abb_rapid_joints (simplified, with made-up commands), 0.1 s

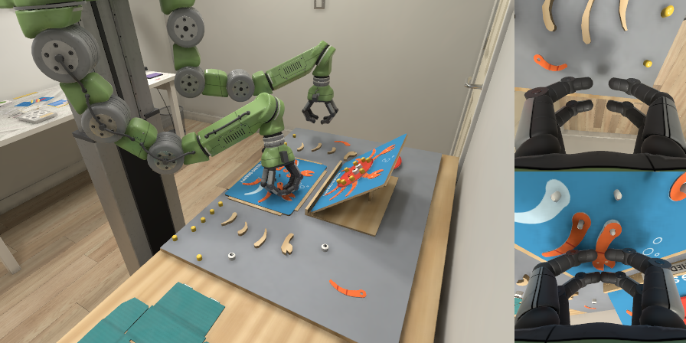R joints -42 13 21 80 109 136 107, 490 66 25, 29 -18 -94, 53 85 0, 8, tips 18 -11 130, 18 14 131, -18 6 130, -18 -6 130. L joints 40 -6 72 45 123 144 89, 427 484 78, 0 0 -100, -100 -10 0, 19, tips 18 18 131, 18 -18 131, -18 -18 130, -18 17 130. Torso joints 691. Base. Camera 845 -610 580, -47 71 -53, 85 52 -6
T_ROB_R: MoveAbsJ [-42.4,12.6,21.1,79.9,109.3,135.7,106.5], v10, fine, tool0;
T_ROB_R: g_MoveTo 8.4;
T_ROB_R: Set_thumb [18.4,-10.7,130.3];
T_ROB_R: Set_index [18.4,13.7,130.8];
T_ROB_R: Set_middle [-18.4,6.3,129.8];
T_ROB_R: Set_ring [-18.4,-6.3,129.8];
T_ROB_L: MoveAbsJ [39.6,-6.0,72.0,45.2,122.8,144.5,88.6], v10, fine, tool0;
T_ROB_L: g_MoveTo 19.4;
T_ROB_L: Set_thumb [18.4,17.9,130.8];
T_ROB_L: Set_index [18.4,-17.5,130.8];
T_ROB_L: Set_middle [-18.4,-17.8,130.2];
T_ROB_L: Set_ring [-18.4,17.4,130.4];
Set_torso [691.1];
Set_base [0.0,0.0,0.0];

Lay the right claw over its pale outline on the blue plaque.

T_ROB_R: MoveAbsJ [-42.3,12.7,20.4,79.9,110.0,134.7,107.3], v30, fine, tool0;
T_ROB_R: g_MoveTo 0.0;
T_ROB_R: Set_thumb [18.4,-7.8,129.3];
T_ROB_R: Set_index [18.4,9.6,129.1];
T_ROB_R: Set_middle [-18.4,3.5,128.2];
T_ROB_R: Set_ring [-18.4,-3.5,128.2];
T_ROB_L: g_MoveTo 19.3;
T_ROB_L: Set_thumb [18.4,17.4,130.9];
T_ROB_L: Set_index [18.4,-17.0,130.0];
T_ROB_L: Set_middle [-18.4,-17.9,130.2];
T_ROB_L: Set_ring [-18.4,17.1,130.3];
Set_base [-0.2,0.0,0.0];
